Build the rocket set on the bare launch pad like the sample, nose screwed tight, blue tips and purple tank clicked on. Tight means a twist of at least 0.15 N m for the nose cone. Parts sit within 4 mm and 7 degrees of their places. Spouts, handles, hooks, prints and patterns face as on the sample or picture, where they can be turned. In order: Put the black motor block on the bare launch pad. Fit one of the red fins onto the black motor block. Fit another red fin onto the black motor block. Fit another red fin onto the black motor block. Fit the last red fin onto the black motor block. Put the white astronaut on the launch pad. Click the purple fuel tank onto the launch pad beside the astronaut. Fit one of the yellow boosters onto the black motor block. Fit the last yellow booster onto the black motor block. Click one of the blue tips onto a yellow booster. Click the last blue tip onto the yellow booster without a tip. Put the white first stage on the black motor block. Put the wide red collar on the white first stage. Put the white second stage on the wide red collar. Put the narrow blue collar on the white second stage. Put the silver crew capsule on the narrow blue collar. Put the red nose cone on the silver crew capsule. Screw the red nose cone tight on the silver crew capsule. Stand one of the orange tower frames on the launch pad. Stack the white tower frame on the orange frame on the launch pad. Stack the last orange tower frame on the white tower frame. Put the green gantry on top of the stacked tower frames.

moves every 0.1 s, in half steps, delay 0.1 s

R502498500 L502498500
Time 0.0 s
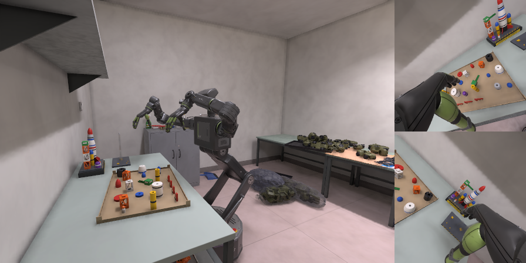C509 R395541591500600499418499443096t515488623i521606624m504606625r487607622l472604602e418533670 L467538521500600500582500558096t515512623i521394624m504394625r487393622l472396602e542511485

R502494500 L502494500
R502482500e500484500 L502482500e500484500
R502466500e500468500 L504468501e500468500
R504454501e500458500 L504456501e500458500
R504448501e498454498 L502448500e500456502
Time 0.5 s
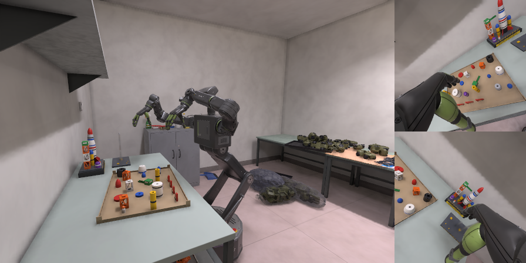C509 R395535591500600499418499443096t515488623i521606624m504606625r487607622l472604602e418527670 L467532521500600500582500558096t515512623i521394624m504394625r487393622l472396602e542505485

R502448500e499456496 L502448500e498456502
R502452500e498458498 L502452500e498458500
R502458500e500458500 L502458500e500458500
R502458500e500460500 L502460500e500460500
R504458501e500460500 L504458501e500462500
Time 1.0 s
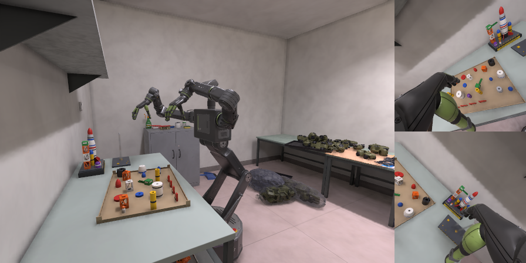C509 R395523591500600499418500443096t515488623i521606624m504606625r487607622l472604602e417517669 L467521521500600500582500558096t515512623i521394624m504394625r487393622l472396602e542495485

R504460501e500462500 L504460501e500462500
R504462501e500464500 L504462501e500464500
R502464500e500466500 L502466500e498466498
R502472500e499468504 L502474500e501468496
L502486500
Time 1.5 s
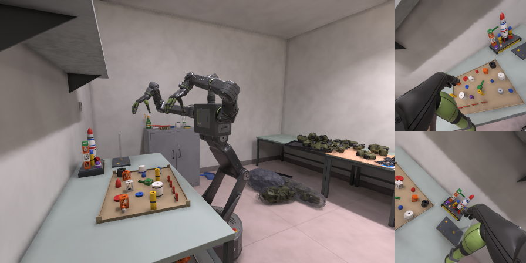C509 R395513591500600499418499443096t515488623i521606624m504606625r487607622l472604602e418505670 L467510521500600500582500558096t515512623i521394624m504394625r487393622l472396602e542483485

hold
hold
hold
hold
hold
R504498499
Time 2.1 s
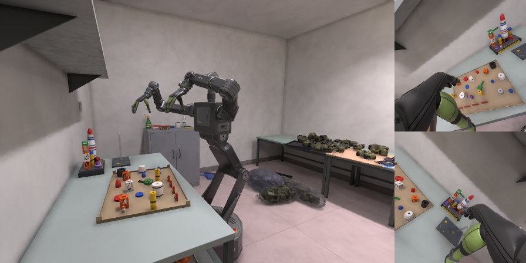C509 R395513591500600499418499443096t515488623i521606624m504606625r487607622l472604602e418504670 L467510521500600500582500558096t515512623i521394624m504394625r487393622l472396602e542482485

R507500497498498498500
R511502494497496495500
R516506493496496491500
R521510488495494487500e501500504
R526510485493494484500e501502506
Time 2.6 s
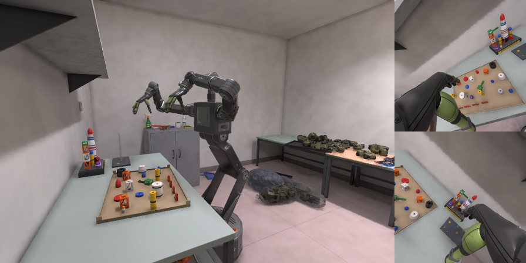C509 R398514589505600497419502441096t515488623i521606624m504606625r487607622l472604602e417505670 L467510521500600500582500558096t515512623i521394624m504394625r487393622l472396602e542482485

R532510484490492480500e501506506
R539514481489492475500e501508506
R543514480487492473500e501506504
R547508479484492470500e502508509 L504498501
R551506478483492464500e502508509
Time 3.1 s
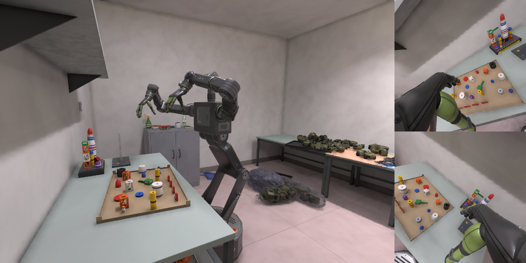C509 R408518583527595488426513434096t515488623i521606624m504606625r487607622l472604602e418506672 L467510521500600500582500558096t515512623i521394624m504394625r487393622l472396602e542482485

R556502477482492460500e502508509
R558494477481494455500e502508509
R560488478479496451500e504506511
R557478479478500447500e504508511
R555468481479502445500e504508511
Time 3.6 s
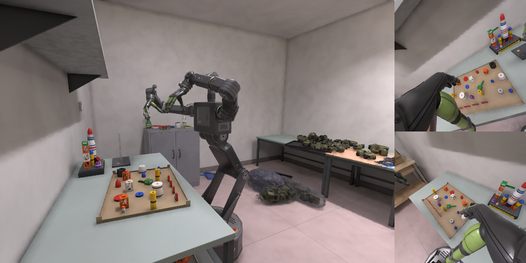C509 R425516576565572474439528426096t515488623i521606624m504606625r487607622l472604602e419508675 L467510521500600500582500558096t515512623i521394624m504394625r487393622l472396602e542482485

R549460481478504440500e504510511
R538452483479508434500e505514515
R524444484480512430500e505512513
R509438486480514427500e507510516
R492436488483518423500e507512516
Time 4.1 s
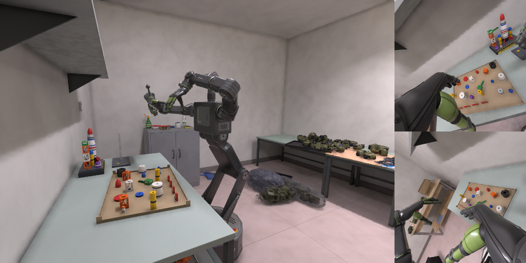C509 R435502570590515459456545422096t515488623i521606624m504606625r487607622l472604602e420511679 L467510521500600500582500558096t515512623i521394624m504394625r487393622l472396602e542482485

R474436489485520421500e507512516
R455442491486524418500e509508516
R436448493491526412500e507510514
R426452493497524403500e506512509
R423458488502518388500e501506504 Le500500500
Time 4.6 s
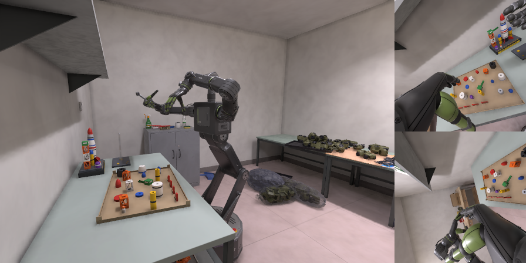C509 R422483567561445444483560422096t515488623i521606624m504606625r487607622l472604602e422514683 L467510521500600500582500558096t515512623i521394624m504394625r487393622l472396602e542482485

R422470484507512375500
R422490482511508367500
R426514485511504366500
R431538486509502365500e499496496 Le500500500
R442558486509500365500
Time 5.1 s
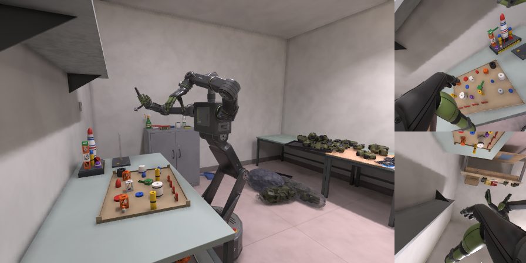C509 R396480563467430436549545426096t515488623i521606624m504606625r487607622l472604602e422515683 L467510521500600500582500558096t515512623i521394624m504394625r487393622l472396602e542482485

R458572487509500365500
R477584491511502367500
R495582497510502371500
R504542509506508381500
R504478529502514398500
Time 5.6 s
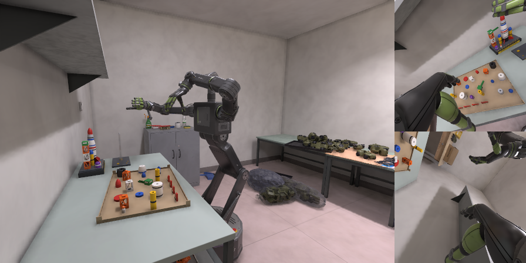C509 R385504561426514434560471426096t515488623i521606624m504606625r487607622l472604602e422514682 L467510521500600500582500558096t515512623i521394624m504394625r487393622l472396602e542482485

R497452544504520421500
R488476551512524439500
R484512550523522450500
R486528550526520454500
R494528550525520456500
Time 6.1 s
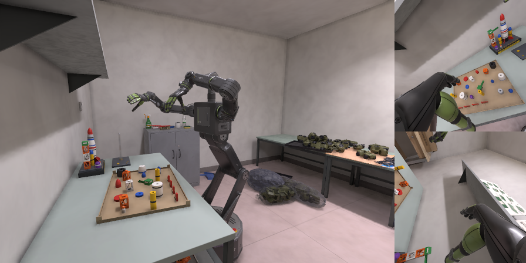C509 R383504574442566453516453413096t515488623i521606624m504606625r487607622l472604602e424509685 L467510521500600500582500558096t515512623i521394624m504394625r487393622l472396602e542482485

R504524550525518458500
R510518551524514462500e504484503
R517516548522512464500e505482505
R519512545519512465500
R522508543519512469500
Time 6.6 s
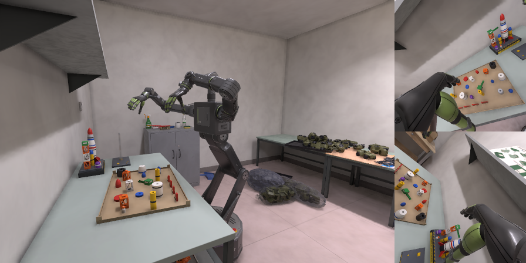C509 R386511588468592477488472405096t515488623i521606624m504606625r487607622l472604602e425505687 L467510521500600500582500558096t515512623i521394624m504394625r487393622l472396602e542482485

R522504541518510473500
R523502535517506477500
R524500531515504478500
R523498529512504482500
R520496524509504486500
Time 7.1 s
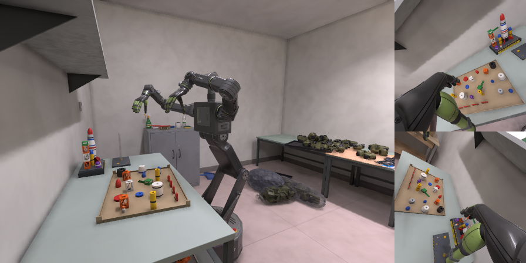C509 R393513599490599493476490403096t515488623i521606624m504606625r487607622l472604602e426503687 L467510521500600500582500558096t515512623i521394624m504394625r487393622l472396602e542482485

R516496520509504487500
R513496515508502491500
R508496510506502493500
R507498506
hold
